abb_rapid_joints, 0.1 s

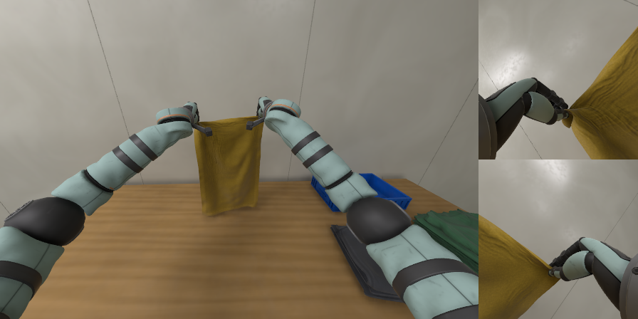R joints 90 25 -27 62 23 -57 57, 766 -74 505, 80 10 -59, 59 4 80, 0, tips 12 33 105, 18 42 105, 4 45 107. L joints 89 42 -42 75 29 -67 75, 749 161 489, 80 5 -60, -60 -4 -80, 0, tips 12 -30 105, 19 -41 105, 4 -42 107. Torso joints 249. Base. Head 0 18. Camera 156 1 607, 91 0 -42, 0 -100 0
T_ROB_R: MoveAbsJ [90.4,25.1,-27.3,61.6,23.3,-57.2,56.9], vmax, fine, tool0;
T_ROB_R: g_MoveTo 0.0;
T_ROB_R: Set_thumb [12.2,33.3,104.9];
T_ROB_R: Set_index [18.0,41.5,105.3];
T_ROB_R: Set_middle [4.2,45.5,107.0];
T_ROB_L: MoveAbsJ [88.5,41.6,-41.8,74.6,28.5,-66.7,74.8], vmax, fine, tool0;
T_ROB_L: g_MoveTo 0.0;
T_ROB_L: Set_thumb [12.0,-30.1,104.6];
T_ROB_L: Set_index [18.8,-41.5,105.3];
T_ROB_L: Set_middle [3.9,-42.3,106.8];
Set_torso [248.6];
Set_base [0.0,0.0,0.0];
Set_head [0.1,18.0];

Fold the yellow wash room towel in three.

T_ROB_R: MoveAbsJ [85.5,26.1,-25.5,71.5,26.5,-65.6,58.6], vmax, fine, tool0;
T_ROB_R: Set_thumb [16.8,64.5,88.6];
T_ROB_R: Set_index [15.0,21.0,94.5];
T_ROB_R: Set_middle [4.4,32.4,100.0];
T_ROB_L: MoveAbsJ [84.9,43.2,-40.0,82.8,32.0,-74.0,76.8], vmax, fine, tool0;
T_ROB_L: Set_thumb [16.7,-60.7,89.7];
T_ROB_L: Set_index [14.4,-20.4,93.3];
T_ROB_L: Set_middle [4.4,-30.0,98.9];
Set_base [0.0,-0.1,0.0];
